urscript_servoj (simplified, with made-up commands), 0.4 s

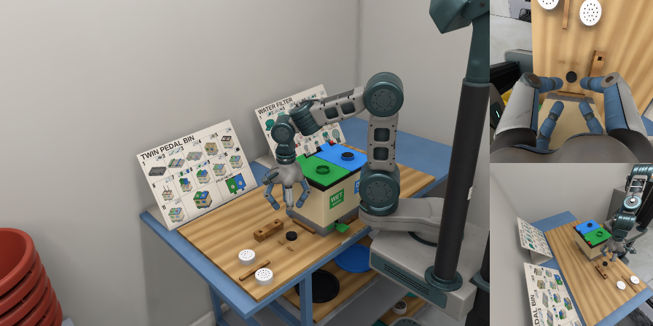R joints -40 6 -7 127 -1 60 72, 410 266 160, 1 1 -100, 81 -59 0, 49, tips 0 -34 157, 34 0 157, 0 34 157, -34 0 157. Torso joints 575. Base. Camera -431 1003 926, 72 -50 -48, -61 -79 -10
servoj([-0.7050, 0.0977, -0.1223, 2.2079, -0.0139, 1.0441, 1.2509])
rq_move(177)
set_thumb([0.000, -0.034, 0.157])
set_index([0.034, 0.000, 0.157])
set_middle([0.000, 0.034, 0.157])
set_ring([-0.034, 0.000, 0.157])
set_torso([0.575])
set_base([0.000, 0.000, 0.0000])

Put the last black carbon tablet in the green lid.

servoj([-0.6905, 0.0983, 0.0290, 2.3539, -0.0055, 0.7544, 1.2271])
rq_move(189)
set_thumb([0.000, -0.032, 0.157])
set_index([0.032, 0.000, 0.157])
set_middle([0.000, 0.031, 0.157])
set_ring([-0.032, 0.000, 0.157])
